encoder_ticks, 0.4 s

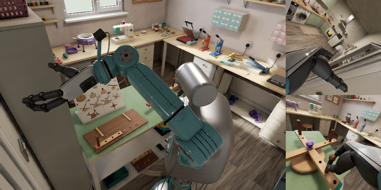R joints -37 5 68 129 28 -66 55, 127 -613 169, 42 -5 -91, -2 -100 4, 9, tips 15 29 124, 16 63 126, 7 45 63. L joints 4 147 35 81 -95 75 -20, 476 414 867, 100 5 -7, 7 -94 34, 96, tips 15 12 123, 21 -106 124, 4 -106 125. Torso joints 395. Base. Camera 141 712 1120, 19 -77 -60, -97 -26 3
1623,2110,2827,3511,2369,1299,2676,9,15,29,124,16,63,126,7,45,63,2090,3717,2452,2968,972,2903,1824,96,15,12,123,21,-106,124,4,-106,125,395,0,0,2048

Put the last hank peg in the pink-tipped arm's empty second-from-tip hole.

1615,2108,2836,3515,2381,1299,2673,17,15,24,124,16,69,125,7,44,71,2090,3717,2452,2968,972,2903,1824,96,15,12,123,21,-106,124,4,-106,125,395,0,0,2048
